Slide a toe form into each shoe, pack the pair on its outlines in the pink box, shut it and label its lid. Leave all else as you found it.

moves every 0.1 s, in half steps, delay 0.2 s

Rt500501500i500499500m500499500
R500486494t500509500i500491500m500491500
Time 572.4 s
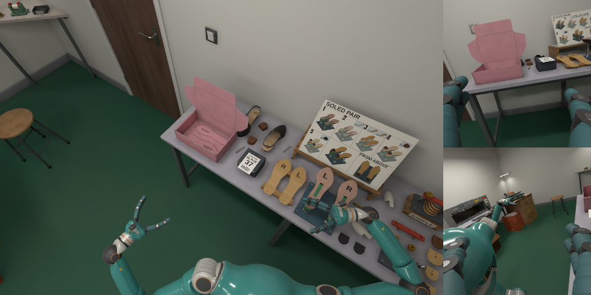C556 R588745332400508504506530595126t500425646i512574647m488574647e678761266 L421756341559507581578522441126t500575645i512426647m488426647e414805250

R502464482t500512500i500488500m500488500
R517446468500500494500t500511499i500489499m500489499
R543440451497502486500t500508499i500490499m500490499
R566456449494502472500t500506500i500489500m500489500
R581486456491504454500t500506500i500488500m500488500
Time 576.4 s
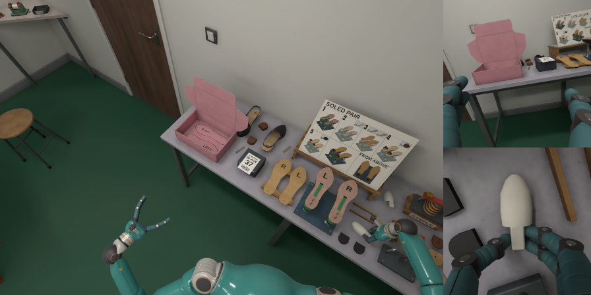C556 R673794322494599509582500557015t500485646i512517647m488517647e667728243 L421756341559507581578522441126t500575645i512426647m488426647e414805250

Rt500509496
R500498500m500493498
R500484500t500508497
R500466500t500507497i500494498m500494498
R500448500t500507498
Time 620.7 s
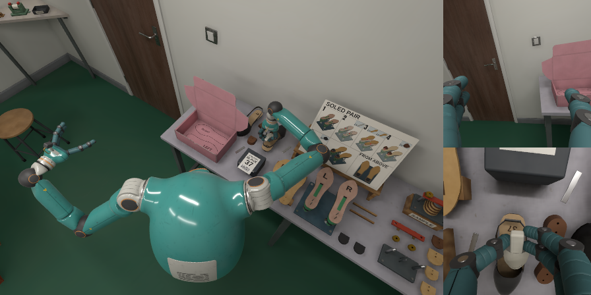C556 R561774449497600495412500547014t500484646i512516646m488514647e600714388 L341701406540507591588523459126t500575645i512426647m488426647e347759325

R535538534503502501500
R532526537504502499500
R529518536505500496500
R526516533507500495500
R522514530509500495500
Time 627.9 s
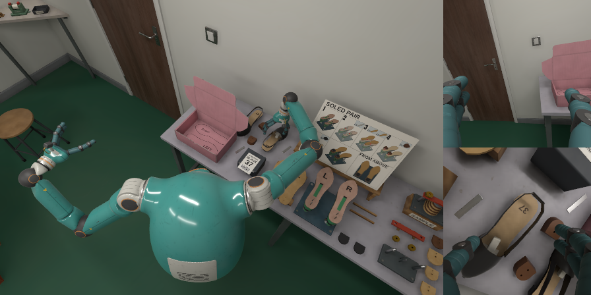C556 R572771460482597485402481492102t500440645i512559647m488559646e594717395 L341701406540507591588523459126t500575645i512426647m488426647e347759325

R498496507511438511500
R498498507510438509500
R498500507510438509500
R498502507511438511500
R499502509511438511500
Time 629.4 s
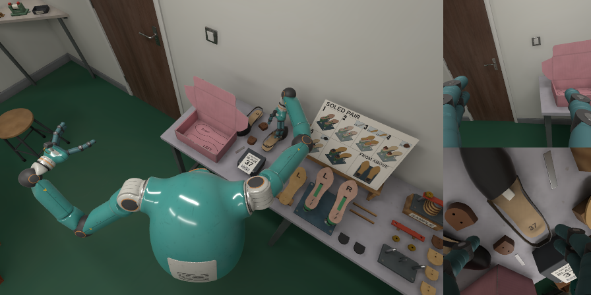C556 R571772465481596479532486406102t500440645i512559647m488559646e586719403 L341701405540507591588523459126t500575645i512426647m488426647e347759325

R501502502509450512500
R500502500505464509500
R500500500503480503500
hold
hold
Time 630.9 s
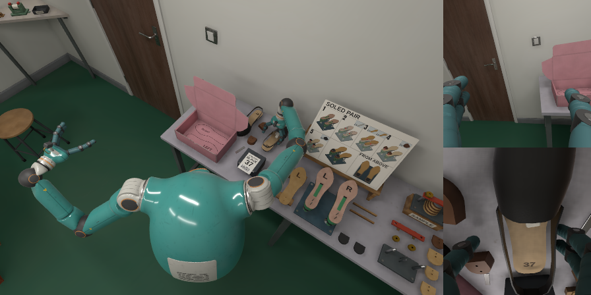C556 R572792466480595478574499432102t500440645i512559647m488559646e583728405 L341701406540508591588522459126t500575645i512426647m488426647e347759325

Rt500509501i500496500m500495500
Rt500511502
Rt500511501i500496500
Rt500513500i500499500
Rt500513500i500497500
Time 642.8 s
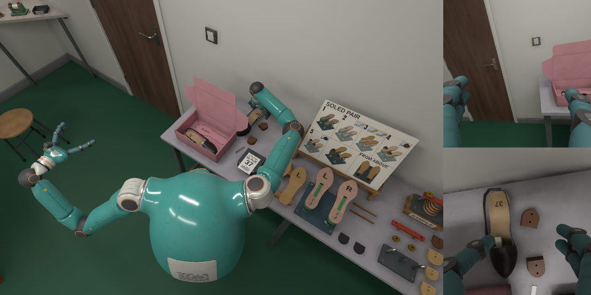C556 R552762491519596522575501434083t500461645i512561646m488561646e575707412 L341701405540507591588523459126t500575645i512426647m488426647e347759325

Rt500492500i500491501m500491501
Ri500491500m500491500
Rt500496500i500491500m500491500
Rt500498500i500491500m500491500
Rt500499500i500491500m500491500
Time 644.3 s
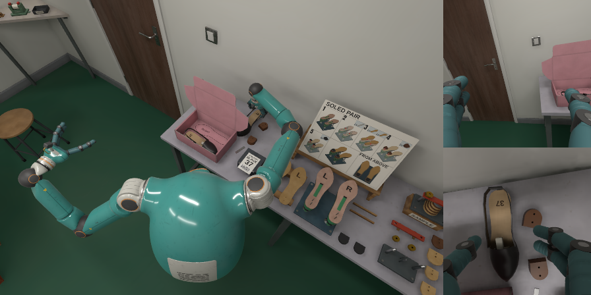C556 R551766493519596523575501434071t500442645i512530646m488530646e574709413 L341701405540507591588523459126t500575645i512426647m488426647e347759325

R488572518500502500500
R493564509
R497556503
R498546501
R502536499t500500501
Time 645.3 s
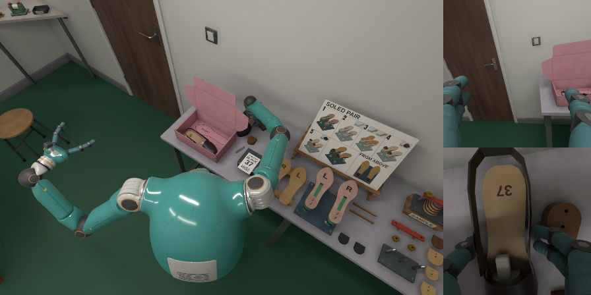C556 R547792497519596522574501433073t500440646i512530646m488530646e564722417 L341701406540508591588523459126t500575645i512426647m488426647e347759325

Rt500495499i500496501m500496501
Rt500496499i500491498m500491498
Rt500499499i500491498m500491498
Rt500504500i500491498m500491498
Ri500492497m500491497
Rt500504500i500492497m500492497
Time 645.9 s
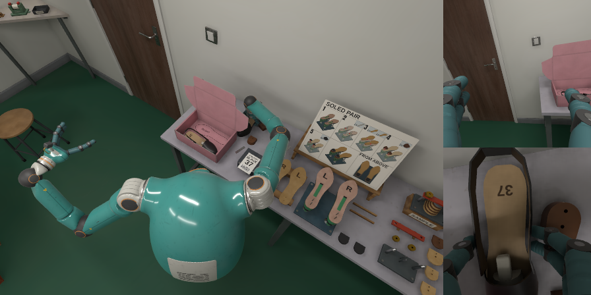C556 R547792497519596522574501433070t500436646i512523645m488524646e565722417 L341701406540507591588523459126t500575645i512426647m488426647e347759325

Rt500504500i500492497m500492497
Rt500506501i500492497m500492497
Rt500507502i500492497m500492497
Rt500509502m500492497
Rt500508502
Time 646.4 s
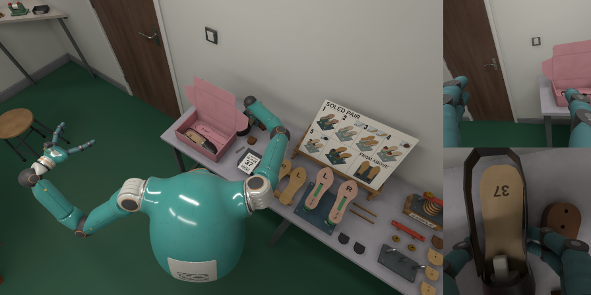C556 R547792497519596522574501433063t500437645i512517644m488519644e564722417 L341701406540507591588522459126t500575645i512426647m488426647e347759325

hold
R500496500
R500482500
R500464500
R500444500
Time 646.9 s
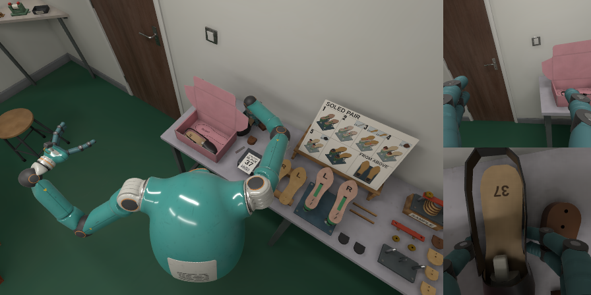C556 R547792497519596522574501433061t500439646i512516643m488518644e564722417 L341701406540507591588523459126t500575645i512426647m488426647e347759325

R501432497
R510424492
R521428483
R546440465
R569454450
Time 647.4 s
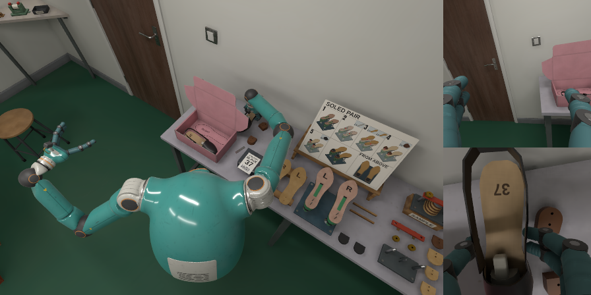C556 R547778497519596522574501433060t500439646i512515643m488518644e568715416 L341701406540507591588523459126t500575645i512426647m488426647e347759325

R580464441
R581468439e574470437
R581470439e568470433
R580472441e561476431
R569478450e546480441
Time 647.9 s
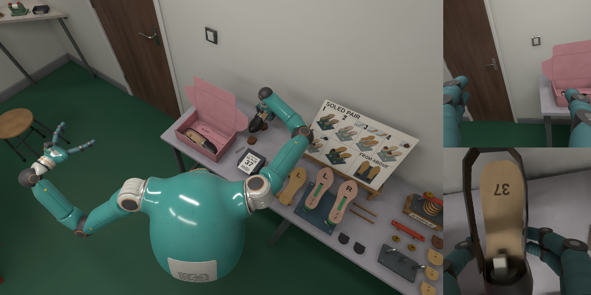C556 R565765484519596522574501433060t500439646i512515643m488518644e586706404 L341701406541507591588523459126t500575645i512426647m488426647e347759325

R550484463
R525490482
R508500493
hold
hold
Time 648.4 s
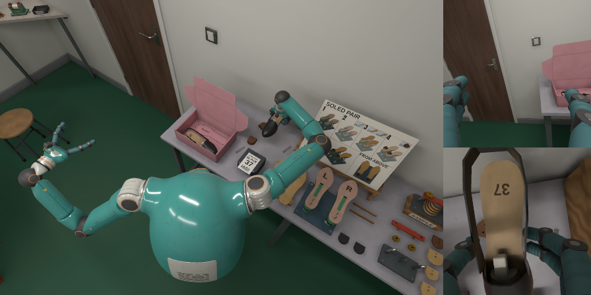C556 R581760473519596522574501433060t500439646i512515643m488518644e597702391 L341701405540507591588523459126t500575645i512426647m488426647e347759325

hold
B500502498
B500505495
R498498501 B499509492
B499513489
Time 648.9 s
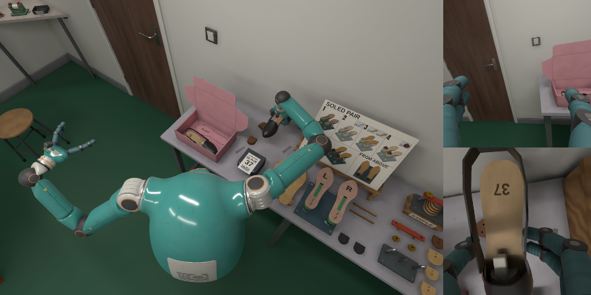C556 R581760472519596522574501433060t500439646i512515643m488518644e597702390 L341700406541508591588523459126t500575645i512426647m488426647e347759325

B500517485
B500520481
B499523479
B499526477
B499529474
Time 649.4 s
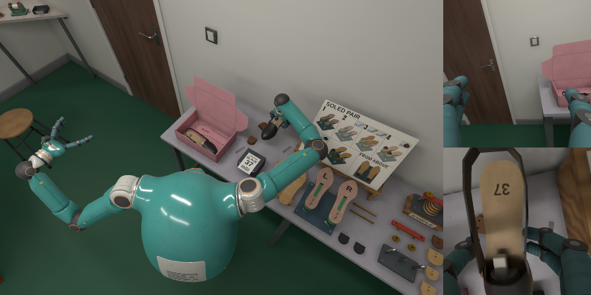C556 R580760467520596521570501429060t500439646i512515643m488518644e592702385 L337701413546508589586523454126t500575645i512426647m488426647e339759331

B499532471
B500534469
B500535468
B499536467
B499538466
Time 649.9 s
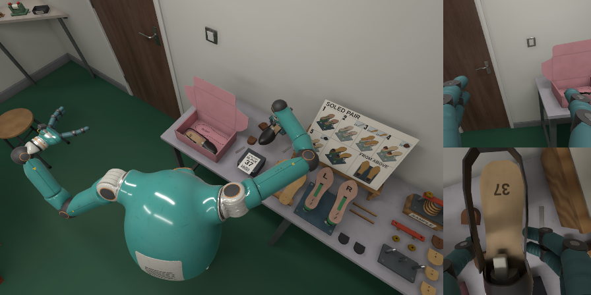C556 R577760455522596519562501422060t500439646i512515643m488518644e581702373 L329701428555508583581523445126t500575645i512426647m488426647e324759345

B500539465
B500539465
B499539465
B499538465
B500538465
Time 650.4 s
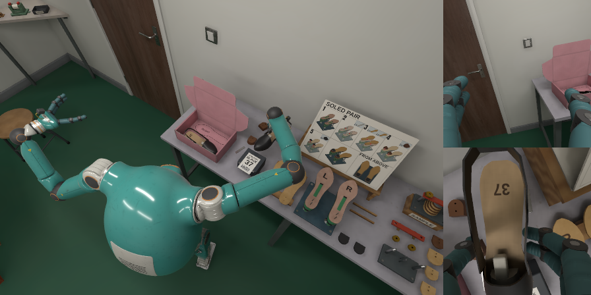C556 R571760442524596516552501414060t500439646i512515643m488518644e565702360 L322701447565508576573522435126t500575645i512426647m488426647e306759365

B500537467
B499535469
B499533470
B499531472
B499528474
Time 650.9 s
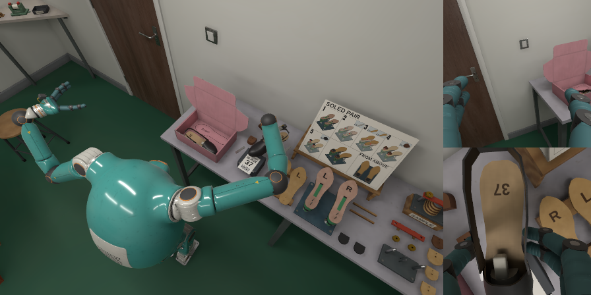C556 R564760431526596512541501409060t500439646i512515643m488518644e548702349 L318701466574508567564522427126t500575645i512426647m488426647e292759387

B500525477
B500523479
B499520483
B499516486
B500512489
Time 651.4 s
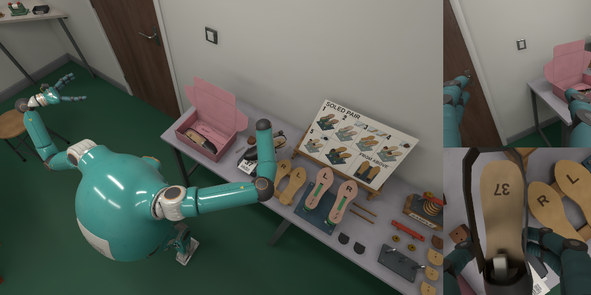C556 R559760422527596510532501405060t500439646i512515643m488518644e534702343 L316701480580508560557522421126t500575645i512426647m488426647e283759405

B500508492
B500504496
hold
hold
hold
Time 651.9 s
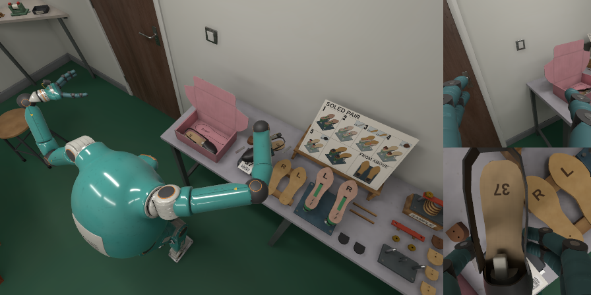C556 R556760420528596509529501404060t500439646i512515643m488518644e528702341 L316701485581508557555522419126t500575645i512426647m488426647e280759412

hold
hold
R478490500500510500500
R453484505500522500500
R424482521500530500500
R407486538500532500500
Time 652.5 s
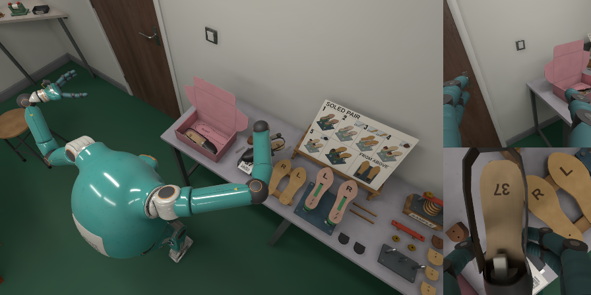C556 R555759420528596508527501404060t500439646i512515643m488518644e528701341 L316701485581508558555523419126t500575645i512426647m488426647e280759412

R400488547500530500500
R402492551501528502500
R402494553501526502500
R403496555501524502500
R402498557500524500500
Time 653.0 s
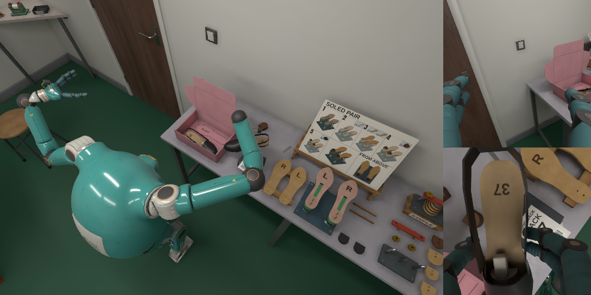C556 R531756429529596501500501400060t500439646i512515643m488518644e526701355 L316701485581508558555522419126t500575645i512426647m488426647e280759412

R405498558500522500500
R405498560501522502500e452496587
R408500561501524502500e444480584
R409502563503524501500e436482585
R409504565503526501500
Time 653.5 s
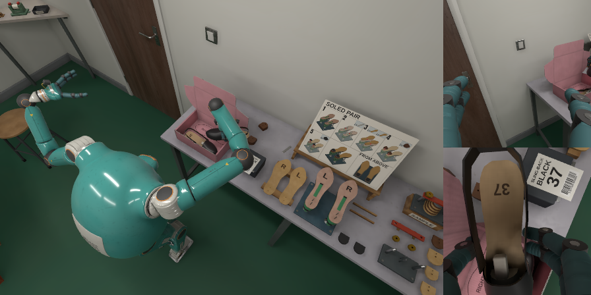C556 R505756444528596495478502402060t500439646i512515643m488518644e516703378 L316701485581508558555523419126t500575645i512426647m488426647e280759412

R413508570501530502500
R422510569501534502500
R444512556502532499500
R473510541502528499500
R493508520503518501500
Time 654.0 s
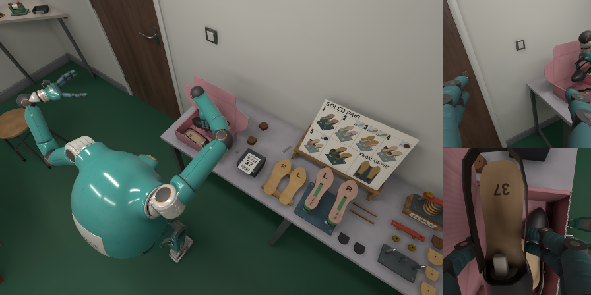C556 R481758462525596488453502412060t500439646i512515643m488518644e495702399 L316701485581508558555522419126t500575645i512426647m488426647e280759412

hold
hold
hold
R503514503503498501500
R506530504506496504500
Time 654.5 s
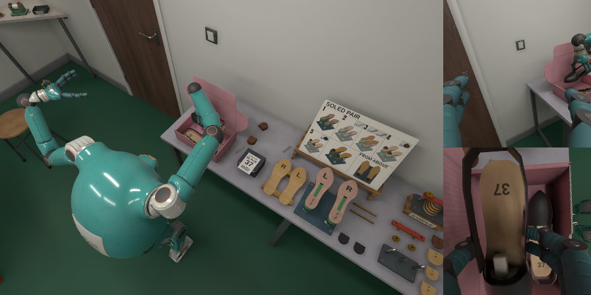C556 R478759467523596486441503419060t500439646i512515643m488518644e488703404 L316701485581508558555523419126t500575645i512426647m488426647e280759412

R510548503507496508500
R510558505508496510500
R507564506505496507500
R504562505503498503500
R501560504
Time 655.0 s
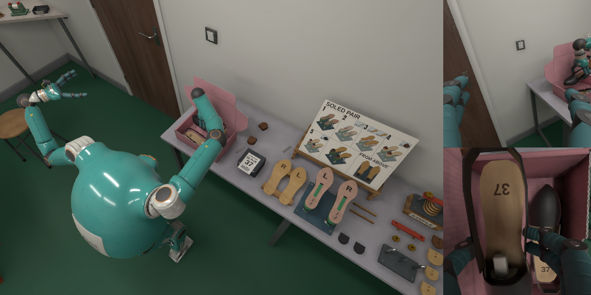C556 R479769468519598491443503418060t500439646i512515643m488518644e491709402 L316701485581508558555523419126t500575645i512426647m488426647e280759412

R501556504
R501548504
R503540503
R503532503
R501526504
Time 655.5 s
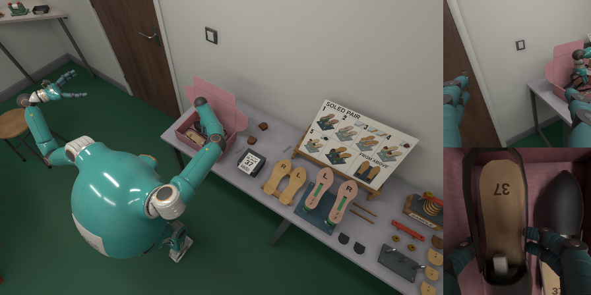C556 R480785469518598492444503417060t500439646i512515643m488518644e490717403 L316701485581508558555522419126t500575645i512426647m488426647e280759412

R501520504
R501516502t500502500
Rt500501500m500496499
R500514500
Rt500504501i500496499
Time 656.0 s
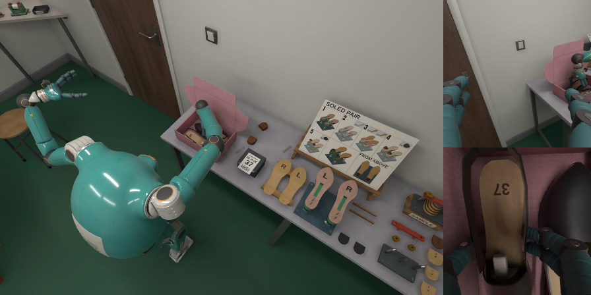C556 R481790470517598492444503417060t500439646i512515643m488517643e488720403 L316701484581507558555523419126t500575645i512426647m488426647e280759412

Rt500506502
R500510500t500500501i500504499m500505500
Rt500498501m500504499
Rt500496500i500504499m500504499
Rt500493498i500504499m500505500
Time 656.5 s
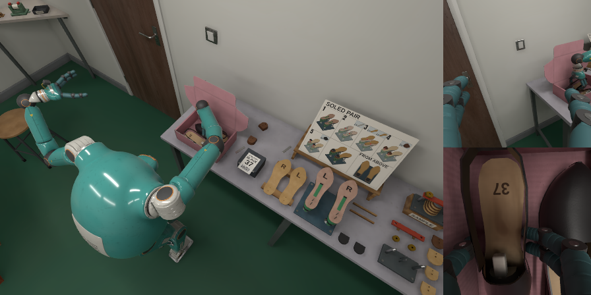C556 R481791470517598492444503417062t500437646i512515643m488518643e488721403 L316701485581508558555522419126t500575645i512426647m488426647e280759412

Rt500490496i500504498m500507501
Rt500491497i500505500m500509502
Rt500491497
R500508500t500491496i500502501
Rm500508502
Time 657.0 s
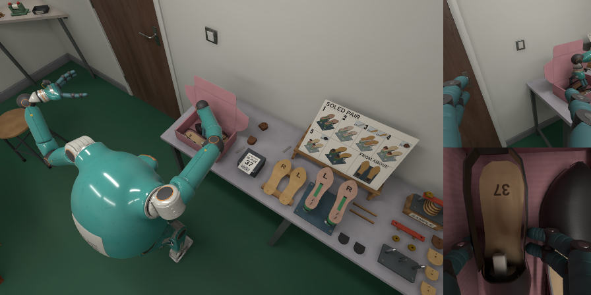C556 R481791470517598492444503417068t500435645i512522641m488518641e488721403 L316701485581507558555522419126t500575645i512426647m488426647e280759412

Rt500490496
Rt500492497
Rt500494498
Rt500496499
Rt500500501i500497501m500506500
Rt500503502m500504499
Rt500505503m500504499
Ri500500502m500504499
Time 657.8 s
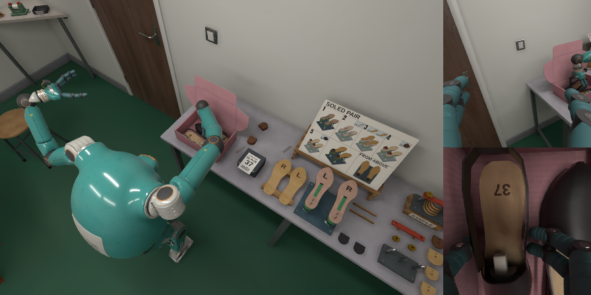C556 R481791470517598492444502417069t500435645i512523642m488520641e488721403 L316701485581507558555523419126t500575645i512426647m488426647e280759412

Rt500503502i500501502m500505500
Rt500500501i500502502m500507501
Rt500497499i500503502m500508502
Rt500498498m500508502
Ri500503502m500508502
Rt500499497i500502501m500508502
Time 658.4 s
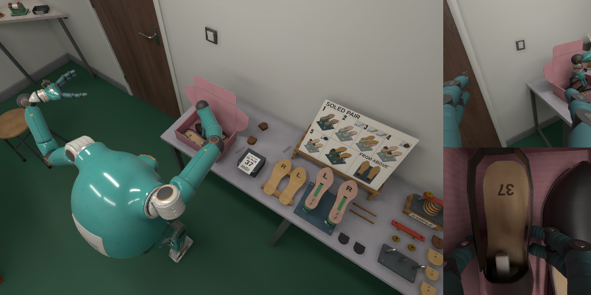C556 R481791470517598492444504417069t500438647i512524645m488523639e488721403 L316701485581507558555523419126t500575645i512426647m488426647e280759412

Rt500498497m500508502
Rt500495498m500508502
Rt500494499m500508502
R497504497t500498501
R497494497t500501502
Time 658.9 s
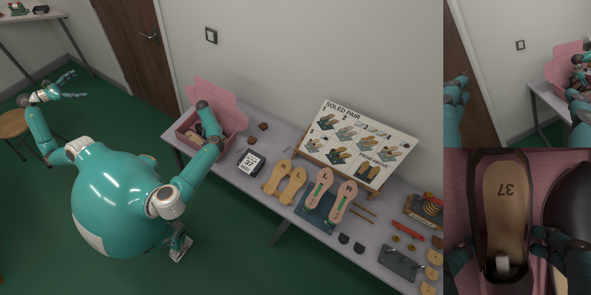C556 R481791470517598492444503417071t500437644i512526647m488524639e488721403 L316701485581507558555522419126t500575645i512426647m488426647e280759412

R496480495t500503502m500508502
R495460493t500500501m500508502
R495444493t500498500m500503500
R495428493m500498500
R495420491t500499500m500497502
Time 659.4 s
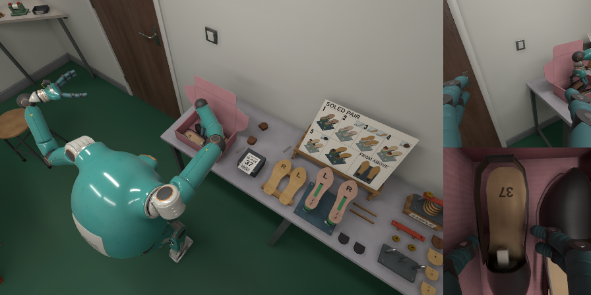C556 R480785469518598492444504417075t500437646i512526647m488532641e490718403 L316701485581507558555523419126t500575645i512426647m488426647e280759412

R495410493t500501500m500497502
R497410493m500496502
R499424496
R499444498m500496502
R500470500m500496501
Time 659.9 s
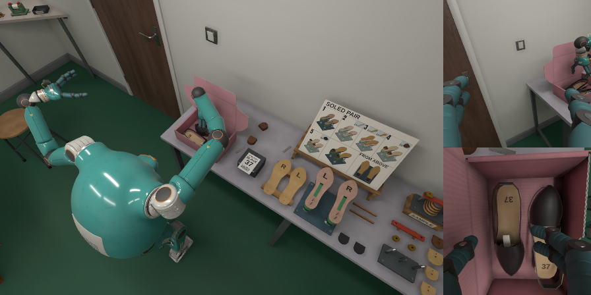C556 R479763467518598493444504417074t500436646i512526647m488529643e493706401 L316700485581507558555523419126t500575645i512426647m488426647e280759412

Rm500497501
R500500500m500499502
hold
R500496500500498500500t500513499i500510500m500511501 L503500501t500496500i500504500m500504500
R501474497501488502500t500521499 L519498505t500488500i500512500m500512500
R505446496505476507500t500519499 L541498512t500488500i500512500m500512500
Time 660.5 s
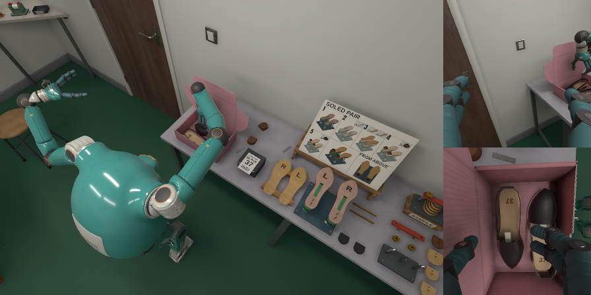C556 R479757467518598492444504417072t500437646i512526647m488525646e493702401 L316701485581507558555522419126t500575645i512426647m488426647e280759412

R510416492510460509500t500514500 L565506518t500490500i500511500m500511500
R516396487513448510500t500500501i500499500m500499500 L582516524499502503500t500493500i500511500m500511500
R525394482513442512500t500502500i500496500m500496500 L588520528498506505500t500495500i500511500m500511500
R537402479514440509500t500502500i500499500m500499500 L588520528495512508500t500495500i500511500m500511500
R544414476517440506500t500508499i500497500m500497500 L588522528493514509500t500494500i500511500m500511500
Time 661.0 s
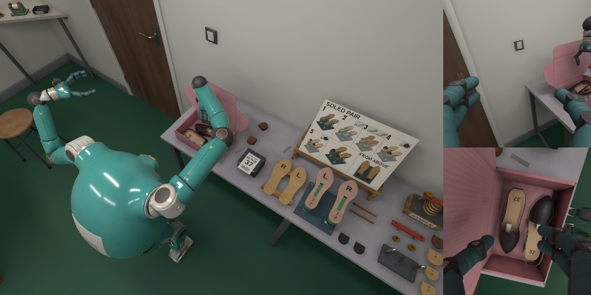C556 R481740466513599503469507405059t500459646i512535647m488535646e499694395 L329702489582508557554523419101t500560646i512442647m488442647e282760415

R549422472519440505500t500504500i500503500m500503500 L588524528493514509500t500492500i500511500m500511500
R554432468520440503500 L590524527492514512500t500492500i500511500m500511500
R558444467522440500500 L588524528492514512500t500491500i500505500m500505500
R564456467525442497500 L585524527493512509500t500491500i500505500m500505500
R566466466526442494500 L585526527493512509500t500491500
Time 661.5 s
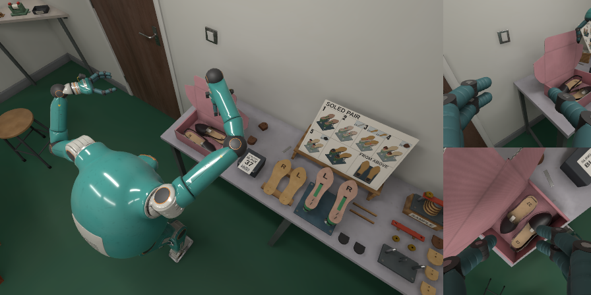C556 R492717460500597522522522405054t500463646i512535647m488535646e511688380 L353708497587519546542521412074t500550646i512459647m488459647e283755427

R568474465527442492500 L588526528494512511500t500496500i500501500m500501500
R569484467527444492500 L588526528495512508500t500493499i500508499m500508499
R568494470528446489500 L587526526495512508500t500497500i500501500m500501500
R566502470531446486500 L587526526493514509500t500492499i500506499m500506499
R564512471532448483500 L585526527493514509500t500499500i500497500m500497500
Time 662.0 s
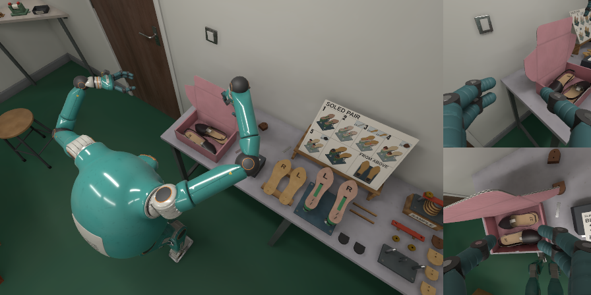C556 R510708451487590541567538437056t500463646i512536647m488536646e522691362 L377715505590529533529518406058t500540646i512464647m488464647e287746441

R561520474534450483500 L585526527494514511500t500501500
R558530478535450480500 L588526528494514511500
R552536480535452480500 L588528528494514511500
R544546485536454477500 L587530526492514512500
R537552490539456474500 L587528526490516513500
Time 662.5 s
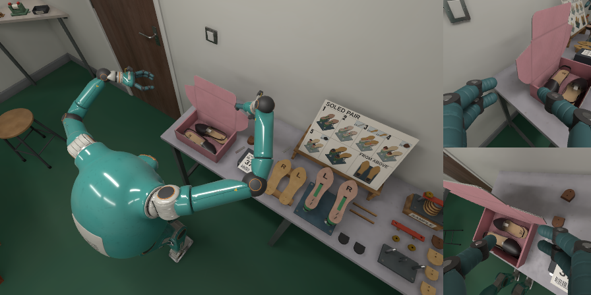C556 R527712444475578558592538488056t500463646i512536647m488536646e528701346 L400723512590539519514514402055t500537646i512465646m488465646e300737458

R531560497539460474500 L587528526491520514500
R522566502539462474500 L585528525489522515500
R513564506534468476500 L565522518489522515500
R505552507525478482500 L542514509492518514500
R500528504513488490500 L519506504497510508500
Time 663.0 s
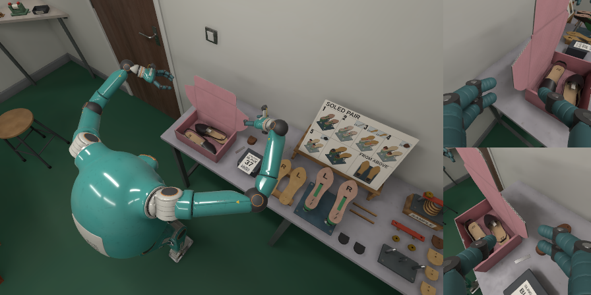C556 R536726443465562571593512535056t500463646i512536647m488536646e529715337 L424731519586551499495505400056t500537646i512464646m488464646e326733473

hold
hold
L499500503500500500500
hold
hold
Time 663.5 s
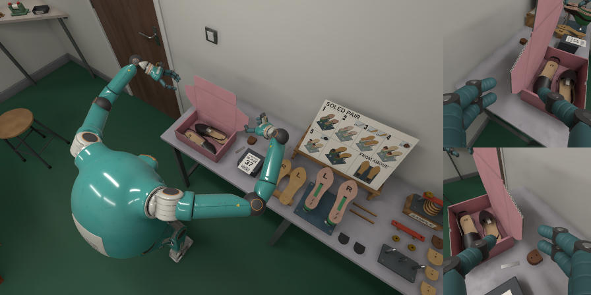C556 R536733444462556574589500546056t500463646i512536647m488536646e528722336 L429733520582556489486500401056t500537646i512464646m488464646e335730476

hold
Le514520499
Le530534495
L502502499e538538494
Le540532493
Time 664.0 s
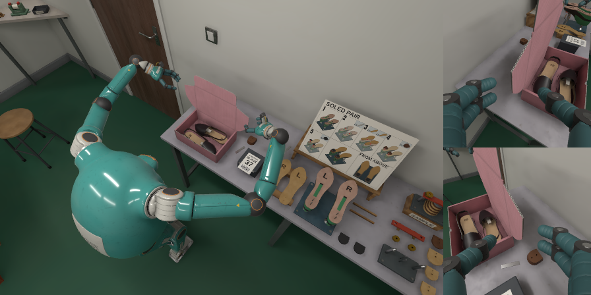C556 R536733444462556574589500546056t500463646i512536647m488536646e529722336 L429733520582556489486500401056t500537646i512464646m488464646e337732476

Le544532492
L500498500e546528491
L500498500e546524491
Le530514495
hold
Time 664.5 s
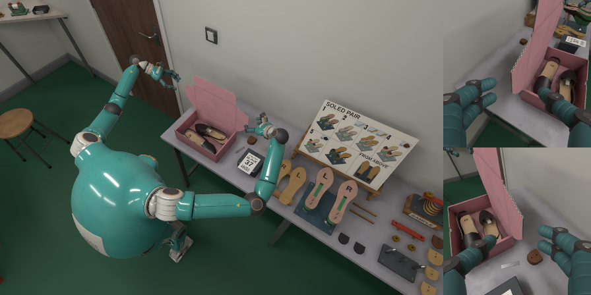C556 R536733444462556574589500546056t500463646i512536647m488536646e529721336 L429733520582556488486500401056t500537646i512464646m488464646e348741474

hold
hold
hold
hold
Re495526510
Re492546523
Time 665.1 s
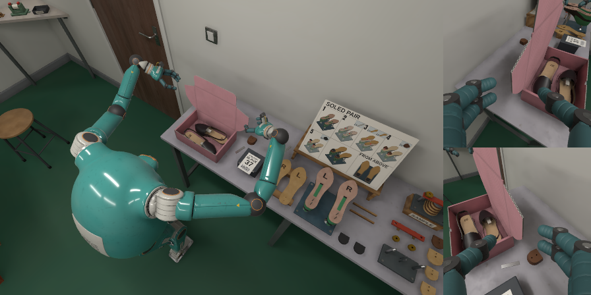C556 R536733444462556574589500546056t500463646i512536647m488536646e529722336 L429733520582556488486500401056t500537646i512464646m488464646e352742473

Re489550526
Re487546528
Re486546531
Re483544534
R500500500502500499500e480542538
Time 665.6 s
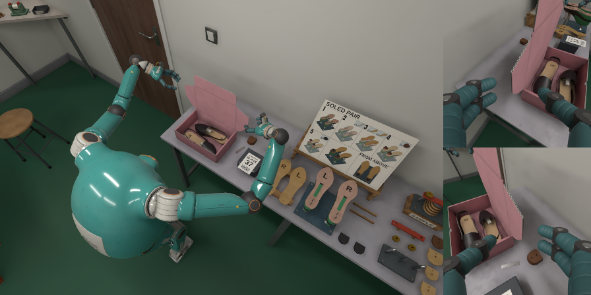C556 R536733444462556574589501545056t500463646i512536647m488536646e526731341 L429733520582556488486500401056t500537646i512464646m488464646e352742473

Re478538543
Re480530538
hold
hold
hold
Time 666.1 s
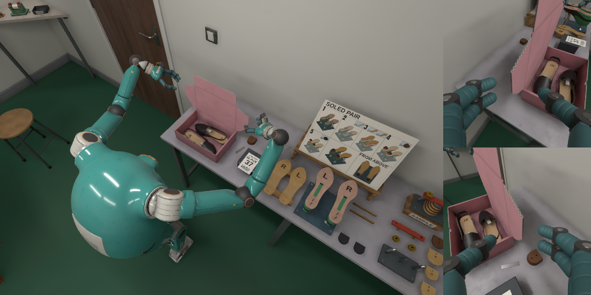C556 R536733444462555574589500545056t500463646i512536647m488536646e521742351 L429733520582556488486500401056t500537646i512464646m488464646e352742473

R497508510t500504500i500496500m500496500 L508508499t500496500i500504500m500504500
R493518520t500505500i500495500m500495500 L519516499t500495500i500505500m500505500
R486530531498502501500t500505500i500495500m500495500 L529524497498498501500t500495500i500505500m500505500
R484534536t500505500i500495500m500495500 L535526495497498499500t500495500i500505500m500505500
R484532536499502503500t500505500i500495500m500495500 L535526495t500495500i500505500m500505500
